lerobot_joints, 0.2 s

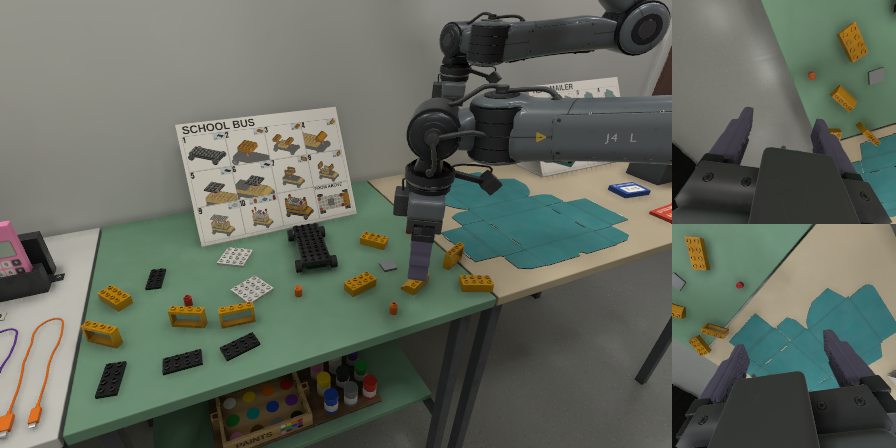R joints -42 8 -8 133 60 -91 -48, 169 -291 1023, 0 0 -100, 0 -100 0, 94. L joints -31 14 -26 119 25 -84 4, 212 171 960, 0 0 -100, 1 -100 0, 74. Torso joints 689. Base. Camera 228 707 1332, 19 -84 -51, -98 -22 0
{"right_j1.pos": -41.6, "right_j2.pos": 8.3, "right_j3.pos": -8.5, "right_j4.pos": 132.7, "right_j5.pos": 59.7, "right_j6.pos": -90.7, "right_j7.pos": -47.9, "right_grip.pos": 100, "left_j1.pos": -31.4, "left_j2.pos": 13.8, "left_j3.pos": -25.8, "left_j4.pos": 118.7, "left_j5.pos": 25.4, "left_j6.pos": -84.1, "left_j7.pos": 4.1, "left_grip.pos": 79, "t1.pos": 688.6, "forward.pos": 0.0, "left.pos": 0.0, "turn_left.pos": 0.0}

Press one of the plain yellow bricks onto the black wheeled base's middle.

{"right_j1.pos": -41.6, "right_j2.pos": 8.6, "right_j3.pos": -8.7, "right_j4.pos": 132.6, "right_j5.pos": 59.6, "right_j6.pos": -90.7, "right_j7.pos": -47.5, "right_grip.pos": 100, "left_j1.pos": -31.5, "left_j2.pos": 13.6, "left_j3.pos": -25.6, "left_j4.pos": 118.8, "left_j5.pos": 25.3, "left_j6.pos": -84.1, "left_j7.pos": 3.9, "left_grip.pos": 79, "t1.pos": 688.6, "forward.pos": 5.1, "left.pos": 14.2, "turn_left.pos": -7.2}
